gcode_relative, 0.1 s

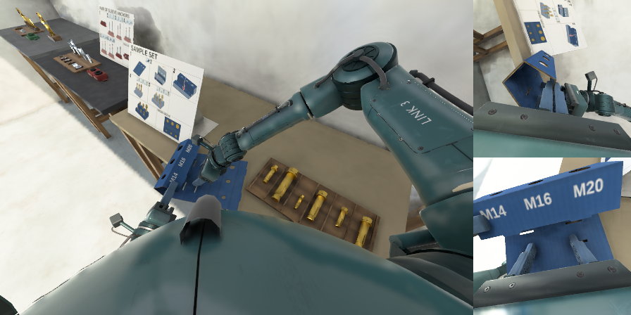R 448 67 16, 21 55 -81, 93 -36 0, 67. L 383 142 65, 94 -35 0, -20 -53 82, 2. Base. Head -9 52. Camera 103 -11 524, 62 -9 -78, -15 -99 0

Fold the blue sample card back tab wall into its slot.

T1 G91 G1 X0.0 Y0.0 Z0.0 A0.0 B0.0 C0.0 S64.5
T2 G91 G1 X-0.6 Y-1.1 Z-2.9 A3.8 B-1.5 C-0.1 S0.3
